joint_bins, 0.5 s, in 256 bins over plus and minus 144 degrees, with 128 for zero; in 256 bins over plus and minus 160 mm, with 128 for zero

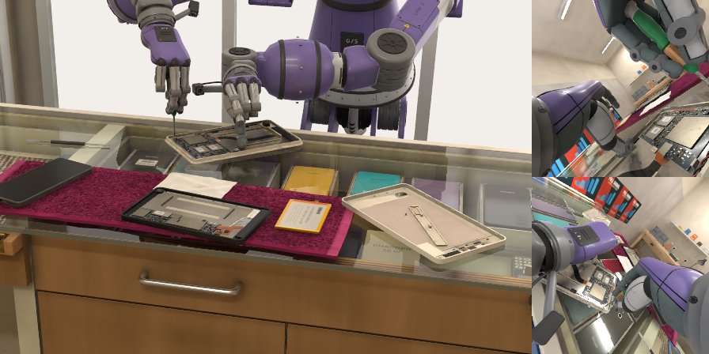R joints 93 58 -54 96 76 -62 -3, 600 -250 65, 15 0 -99, 82 56 12, 1, tips 16 39 124, 24 55 125, 6 54 126, -10 41 58. L joints 90 -12 -81 64 -26 -91 83, 650 -118 44, 71 28 -64, -64 -11 -76, 45, tips 14 -7 121, 15 -90 124, 6 -44 74, -10 -40 66. Torso joints 420. Camera 1964 186 538, -90 -18 -39, -20 98 2

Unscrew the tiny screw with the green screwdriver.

133 117 131 101 150 107 78 0 128 128 128 128 128 128 128 128 128 128 129 127 128 128 128 128 128 128 128 123 128 128 128 128 128 128 128 128 128 128 128 128 128
